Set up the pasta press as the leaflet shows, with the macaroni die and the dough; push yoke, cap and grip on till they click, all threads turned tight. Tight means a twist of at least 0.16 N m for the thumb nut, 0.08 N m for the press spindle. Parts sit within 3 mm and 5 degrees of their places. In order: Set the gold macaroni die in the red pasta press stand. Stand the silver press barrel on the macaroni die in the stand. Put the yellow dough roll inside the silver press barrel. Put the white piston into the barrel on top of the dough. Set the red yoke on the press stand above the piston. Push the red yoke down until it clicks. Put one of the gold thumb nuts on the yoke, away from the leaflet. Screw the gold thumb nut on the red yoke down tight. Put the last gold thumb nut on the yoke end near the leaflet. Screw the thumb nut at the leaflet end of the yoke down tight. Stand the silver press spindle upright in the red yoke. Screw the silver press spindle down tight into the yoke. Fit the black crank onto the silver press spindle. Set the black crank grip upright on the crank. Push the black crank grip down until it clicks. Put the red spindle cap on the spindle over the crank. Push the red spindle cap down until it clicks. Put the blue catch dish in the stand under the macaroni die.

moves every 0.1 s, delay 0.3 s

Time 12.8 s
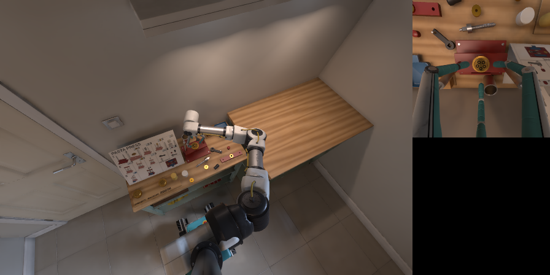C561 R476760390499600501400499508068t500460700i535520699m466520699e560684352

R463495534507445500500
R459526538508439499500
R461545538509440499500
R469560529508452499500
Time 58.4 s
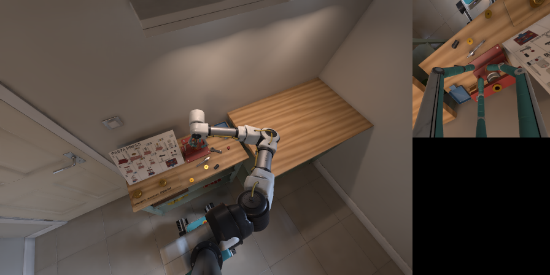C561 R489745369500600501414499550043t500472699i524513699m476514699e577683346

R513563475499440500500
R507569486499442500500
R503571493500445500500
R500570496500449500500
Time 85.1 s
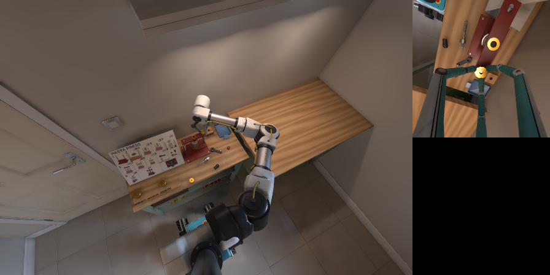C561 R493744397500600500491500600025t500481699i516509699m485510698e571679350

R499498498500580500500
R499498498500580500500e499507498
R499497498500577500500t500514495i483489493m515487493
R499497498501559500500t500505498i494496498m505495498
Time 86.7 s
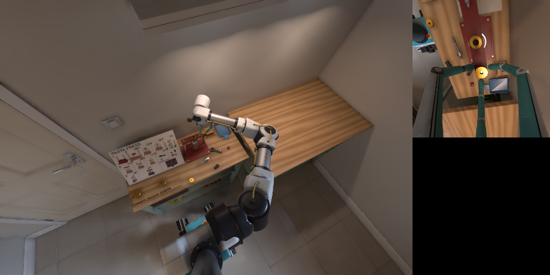C561 R493744397500600500505500600041t500473700i523513699m477513699e571679350

R499498498500420500500
R500499498500420500500
R500499498500420500500e503492501
R500499499500420500500
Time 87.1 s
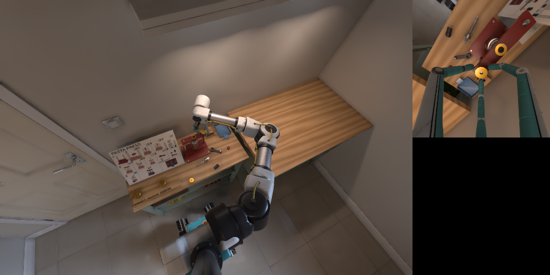C561 R492744397500600500426500567041t500473700i523513699m477513700e571676351

R500498499500420500500
R499498499500420500500
R500499498500420500500
R500499499500420500500e501494501
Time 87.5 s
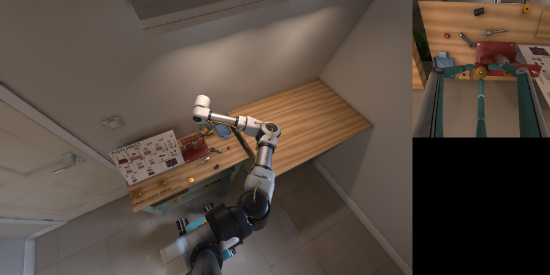C561 R492744397500600500401500484041t500473700i523513699m477513700e572674351

R500498499500420500500
R499498499500420500500
R499499498500420500500
R499499498500420501500e503493500
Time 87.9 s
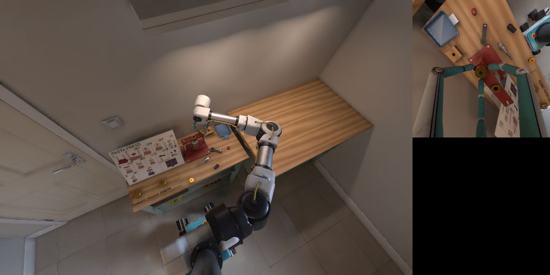C561 R493744397500600500450500413041t500473700i523513699m477513700e572672351

R499499498500424501500t500504500i498499501m503499500
R500498498501442500500t500509500i494496501m508496500
R500498499501464500500t500511500i490494500m510494500
R500498499500482500500t500504499i495497499m505497499
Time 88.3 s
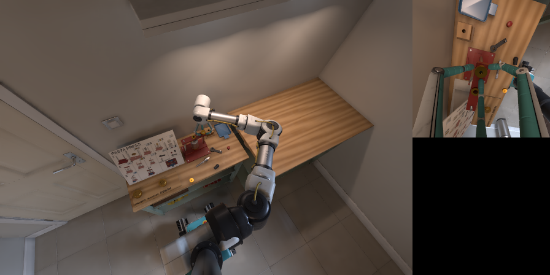C561 R493744397500600499535500406040t500474700i523513699m477513700e572670352

Rt500509496i490494495m511494495
R500499498t500514494i485490493m518491492
Rm517492493
Rt500513496m517493494
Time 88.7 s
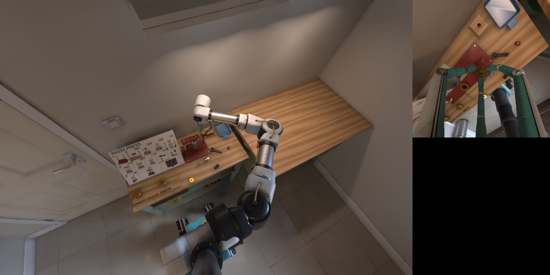C561 R493744397500600499563500422027t500480699i517510699m483509699e573670352

Rt500512496
R500498498501513500500t500513496i485490494m518493494
R500498498501535500500t500515495i482488493m520491492
R500498498500555500500t500513496i485490494m517492494
R500498499500567500500t500515495i481489493m519490493
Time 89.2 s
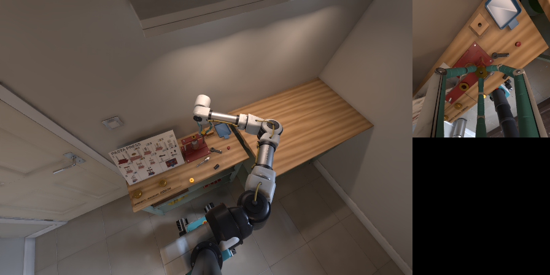C561 R493744397500600500561500421025t500481699i516509699m484509699e573670351

R500498499500572500500t500518494i479488491m521489491e499503500
R500498498500574500500i477487490m523488490
R500498498500575500500t500516495i480489492m520489492
R500498498500575500500t500518494i477487491m523488491
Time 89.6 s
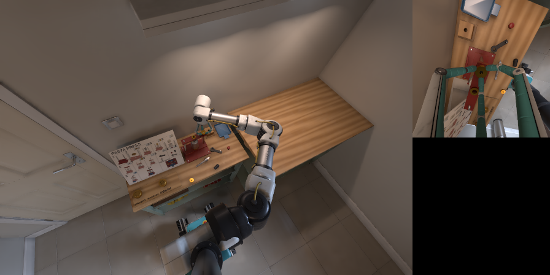C561 R493744397499600500500500400025t500481698i517509699m484509699e573672351

R500498498500575500500
R500498497500575500500e498505500
R500498497500576500500m523488490
R500498497500576500500
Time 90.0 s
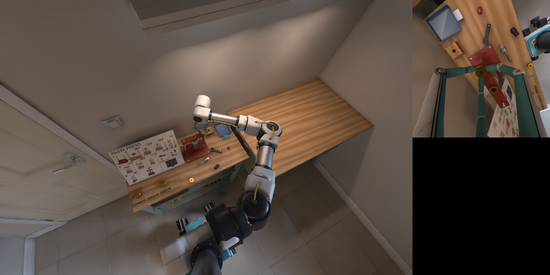C561 R493744397499600500426500433025t500481698i517509699m484509698e573673351

R499498497500575500500e498504500
R499498497500575500500
R499498497500575500500
R499498497500575500500
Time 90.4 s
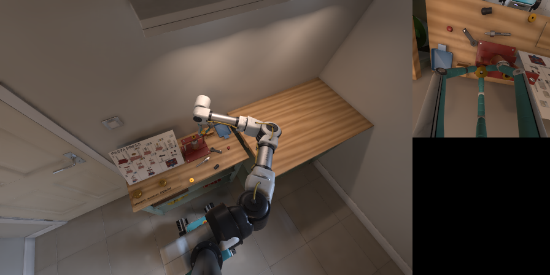C561 R493744397500600501401500511025t500482698i517510699m484509698e572675350

R499498498500575500500
R499498498500575500500e499505499
R499498498500575500500
R499497498500575500500t500511497i485491494m515492494
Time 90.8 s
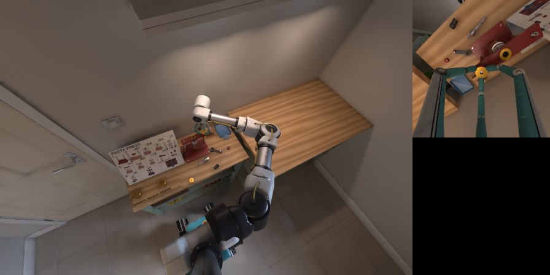C561 R493744397500600500441500581025t500482698i517510699m484510698e571677350

R498498498500575500500i484491494
R498498498500575500500t500512496i480492493m514488494
R498498499500564500500t500514495i476494492m514484493e500506498
R500498499500544500500t500510497i481501495m509482495
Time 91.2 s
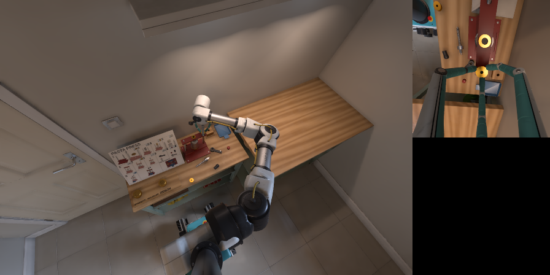C561 R492744397500600500520500598026t500481699i519506699m487513698e571679350

R501497498501524500500t500512497i478504494m510476493
Rt500514496i474505493m511472492
Rt500516494i471504491m513470490
R501498498500502500500i471506491m512468490
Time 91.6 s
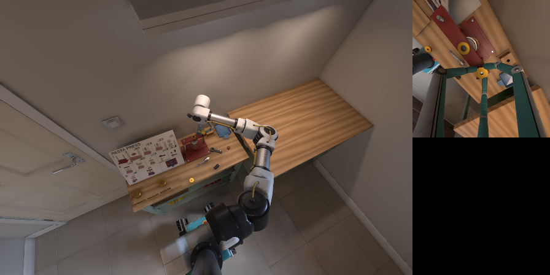C561 R492744397500600499569501572025t500482698i518501698m489517698e570681350

Ri470507491m511468490
Ri470508491m511467490
Rt500512497i480500494m513480493
R501497498t500504499i493502498m504492498
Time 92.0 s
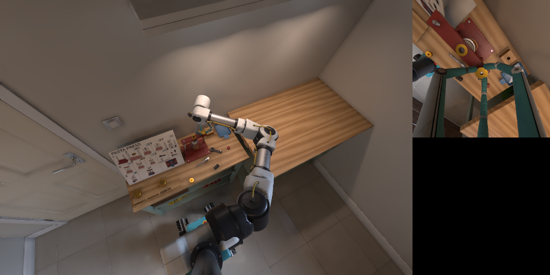C561 R493744397500600500572500570024t500483698i518502698m488516698e571681349

Rt500499500i501500500m500501500
Ri501501500m499501500
Rt500499500i501501500m498501500
Rt500498500i501502500m498501500
Rt500495500i504505500m495501500
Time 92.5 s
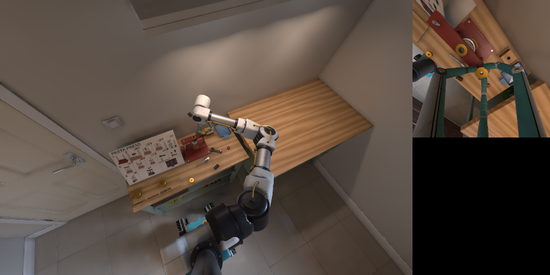C561 R493744397500600499572500569028t500481698i520502698m488517698e571681350

Rt500493501i503509501m493499501
Rt500496501i502509501m493497501
Rt500498501m495497501
R499497498i500502500m497498500
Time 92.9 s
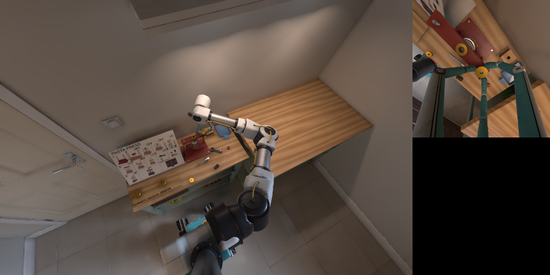C561 R493744397500600499572500569035t500477698i523506698m484518698e571681350

R499488498500496500500t500499500m498499500
R498479495500489500500t500498500i501501500m497500500
R496480480500474500500
R493488460500459500500i501501500
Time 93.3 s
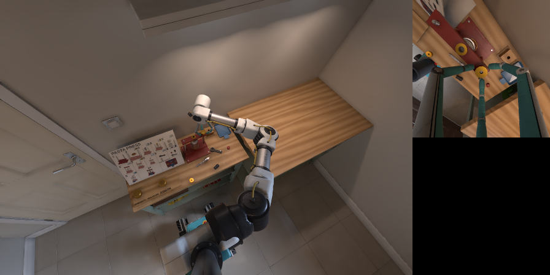C561 R493744397500600499572500569041t500473699i524513699m478514699e571680350

R491504443500449500500
R489517432500445500500e515505492
R489527427500444500500e513509491
R488531426500444500500e510510492
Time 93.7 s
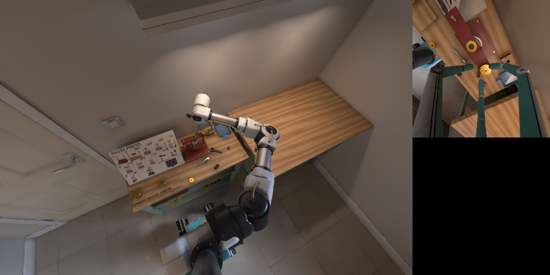C561 R491739390500600500548500588045t500472699i525514699m475514699e573679349

R488533426499444500500
R487535426499444500500
R485538429499443500500
R483544433499442500500
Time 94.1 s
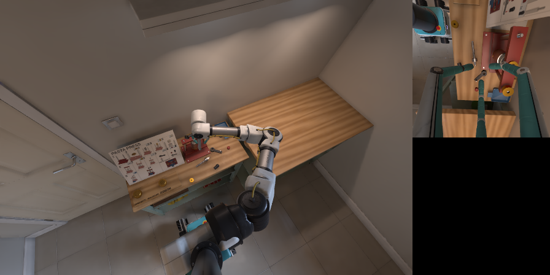C561 R487748368500600501487499599045t500471699i525514699m475514699e576682347

R480551442500442500500
R478557450500442500500
R476562458500443500500e475527497
R475564466500445500500
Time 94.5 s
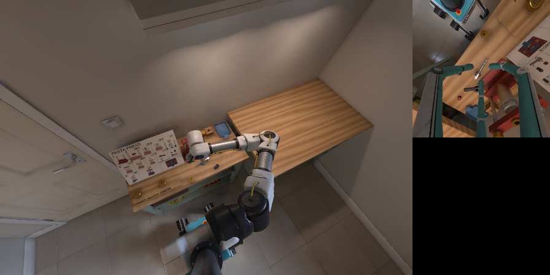C561 R483761346501600500430500572045t500471699i525514699m475514699e572690346

R477558474500452500500
R481548480500461501500
R488532486500474501500
R493518492500485501500
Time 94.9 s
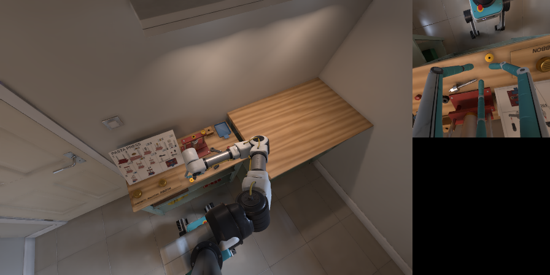C561 R475781333501600500401501517045t500471699i525514699m475514699e563699345

hold
hold
R499500498500499500500
hold
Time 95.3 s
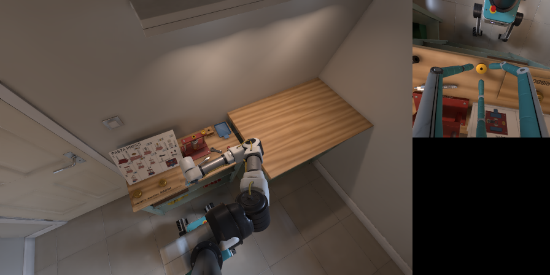C561 R471792330500600500401500488045t500471699i525514699m475514699e559702344

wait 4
R500499500
hold
hold
hold
R500505500
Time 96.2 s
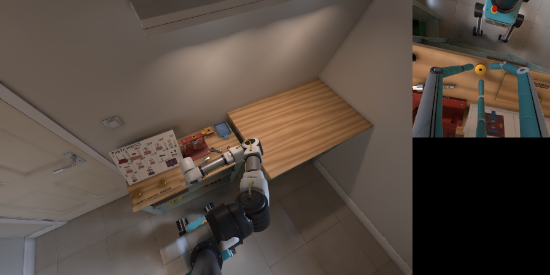C561 R471792329500600500401500486045t500471699i525514699m475514699e559702344

R500510501
R500516501
R500517500t500502500i498499500m502499500
R499513499t500508500i493497500m507496500
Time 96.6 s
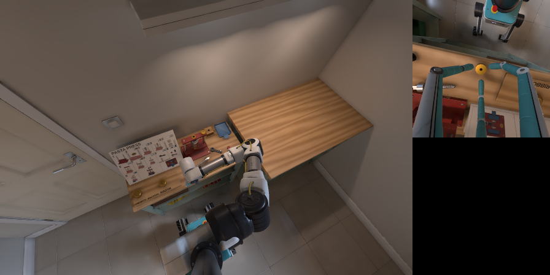C561 R471794330500600500401500486045t500471699i525514699m475514699e559703344

R499508499t500512500i490495500m510494500
Rt500511500i490495500m510494500
Rt500502499i497498499m503498499
Rt500506497i490494496m510494496
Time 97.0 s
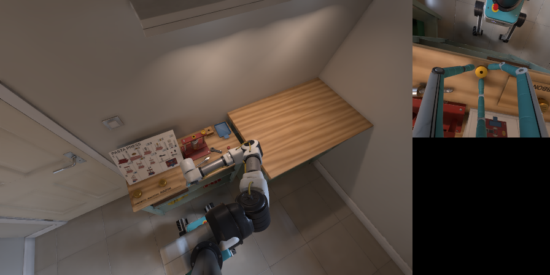C561 R471798330500600500401500486030t500479699i519511699m481511699e559705343

Rt500513495i481489492m519489492
Rt500516494i479489491m521488491
Rt500515495i480490492
R500494499500497500500t500509497i487494496m513492495
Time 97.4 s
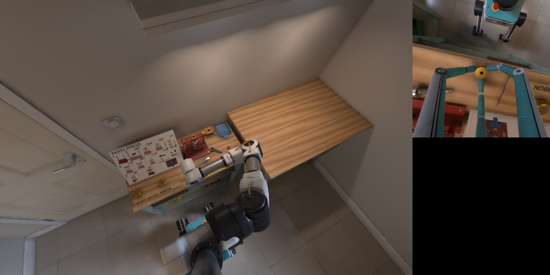C561 R471799330500600500401500486026t500481699i517509699m483509699e559705343

R500484499500492500500t500508498
R499469500500483500500m514492495
R499453502500472500500e502468517
R497441509500460500500t500510497i486493495m515492494
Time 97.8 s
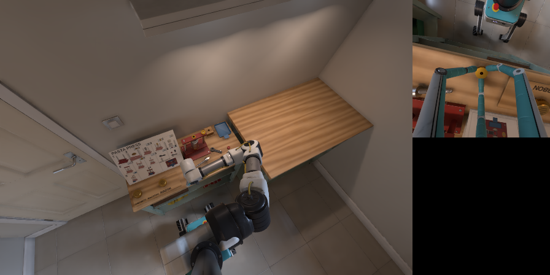C561 R471797330500600500401500484025t500482698i517510699m483510699e559704343

R495436521500450499500t500512496i484491494m518490493
R493437533500443499500t500513496i481490493m520489492
R490441542500438499500t500514495i480490492
R489444548500436500500m520488492
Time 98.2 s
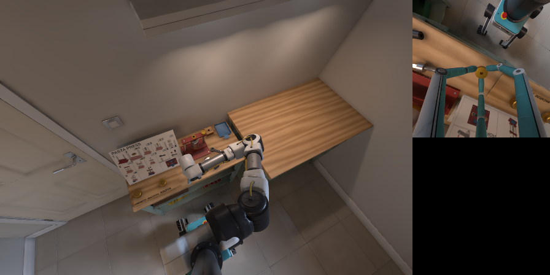C561 R471781333500600500415500447025t500482698i517509699m483510699e559693350

R488447552500435500500
R488448554500435500500
R487448554500435500500
R487449554500435500500e491461508
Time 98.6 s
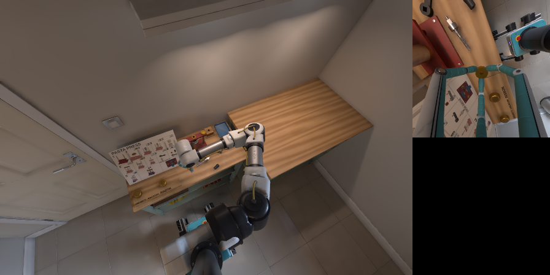C561 R468763348500600500468500405025t500482698i516510698m483510699e558677355

R487449554500435500500
R488451553501436500500
R488456550501437500500
R490469541501442500500
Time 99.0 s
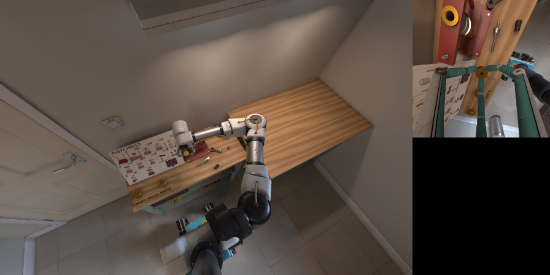C561 R464747366500600500539500408025t500482698i516510698m483510699e555664358

R493487528501451500500t500513496m521488491
R496501515500463500500
R499505507501477500500
R499504502501488500500
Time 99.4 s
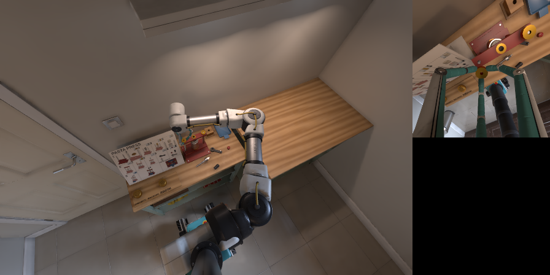C561 R461736381500600500587500450025t500482698i516510698m483510699e550658359

hold
R499500498500498500500
hold
hold
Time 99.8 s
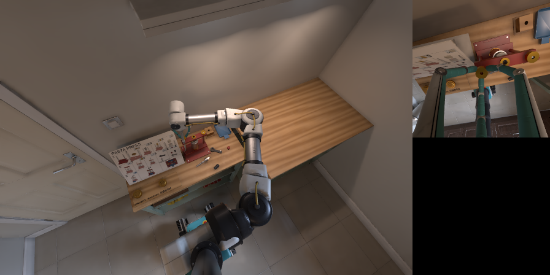C561 R460738383500600500595500469025t500482698i516510698m483510699e549659359

Ri479491492
R500500499
R499504499e500500500
R498508499
R498510498
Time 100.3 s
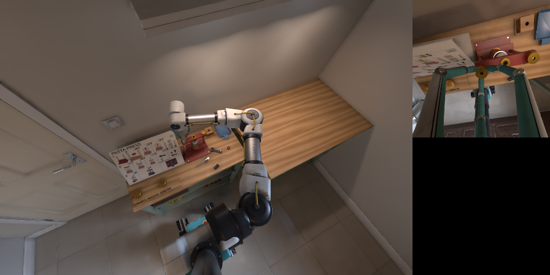C561 R460738383500600500595500470025t500482698i516510698m483510699e549659359

R498510498
R499510498t500512497i480490492m522488491
R500508498
R500505499
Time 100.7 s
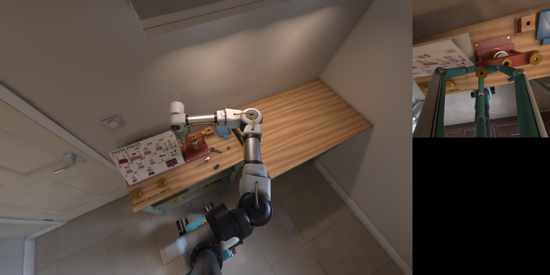C561 R460741383500600500595500470025t500483698i516510698m483510699e549660359

hold
hold
R500499498500524500500t500514496i478490492m524488490
R500498498500548500500t500515495i477489491m525487489
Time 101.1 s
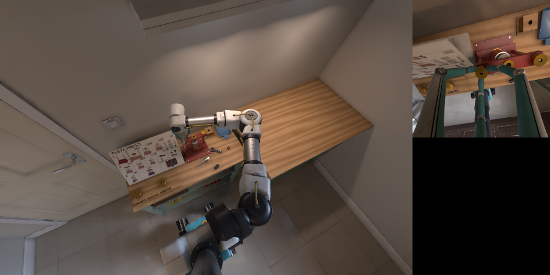C561 R460743383500600500595500470025t500482698i516510698m483509699e548661359

R501498498500567500500m525486489e501501500
R500498498500574500500
R500498498500577500500
R500498498500578500500
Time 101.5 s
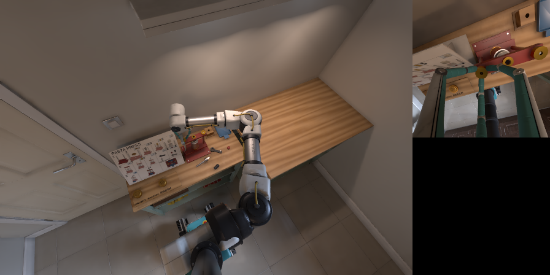C561 R460743383500600500582500443025t500482698i517509698m484510698e549662359

R500498498500579500500i475491490e500503500
R500498498500579500500
R499498498500578500500
R499498498500578500500
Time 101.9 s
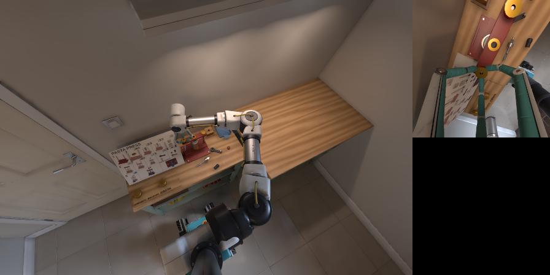C561 R460743382500600500511500401025t500482698i517509698m484510698e549663359

R499498498500578500500e501505499
R499498498500579500500
R499498498500579500500
R499498499500578500500e499503500
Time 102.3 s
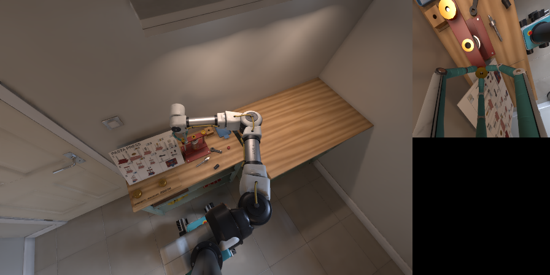C561 R460743382500600500431500428025t500482698i517509698m484510698e549664359

R499498499500578500500
R499498499500578500500
R499498499500579500500
R499498499500579500500e501506499
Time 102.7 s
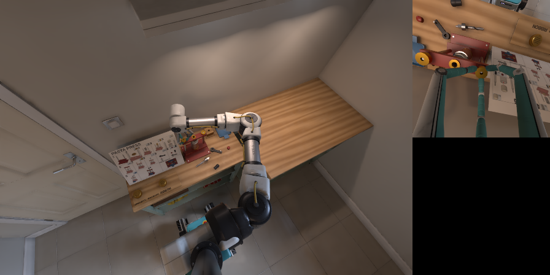C561 R460744382500600500400500506025t500482698i517509698m484510698e549666359

R499498499500579500500i475492490m524485489
R499498500500578500500
R500498500500578500500e502505499
R500498499500578500500
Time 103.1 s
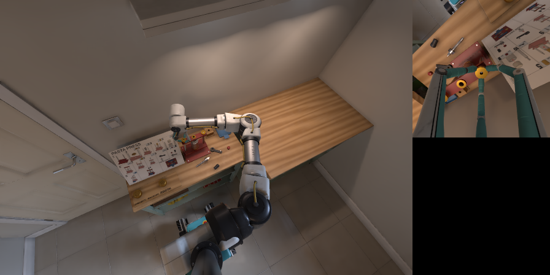C561 R460744382500600500441500581025t500482698i516509698m484510698e549668358

R500498499501579500500
R500498499501579500500e501506499
R500498499500578500500
R500498499500575500500t500512497i482493494m519490493
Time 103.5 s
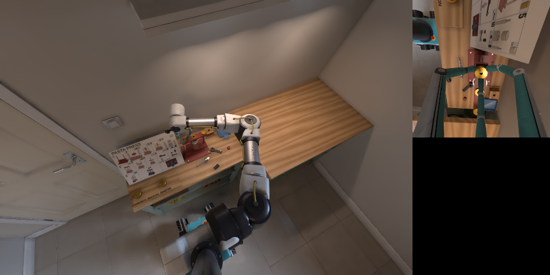C561 R460744382500600499523501597025t500482698i516509698m483509698e549670358

R501498499500556500500t500504499i494498498m507496498
R500498498500531500500t500499500i501500500m499500500
R500498498500492500500t500499500i501501500m499501500e502497500
R500499498500458500500t500499500i501501500m499501500
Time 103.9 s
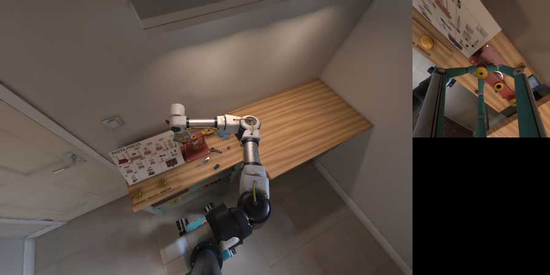C561 R460744382500600500588500547025t500481698i516509698m483509698e549672358

R500499498500436499500t500498500i501502500m498501500
R500499498500426500500t500497500i503502500m497501500e501493501
R499499499500423500500i502501500
R500499499500421500500t500497500i503501500m498502500
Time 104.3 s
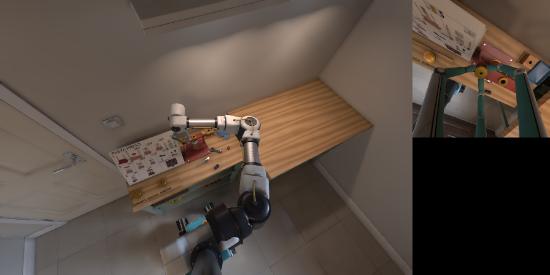C561 R460744382500600500583500555030t500479699i518510698m481510699e549671358

R500499499500421500500e502492501
R499498498500421500500t500498501i502501501
R499498498500421500500m499501501
R499499498500421500500i501501501
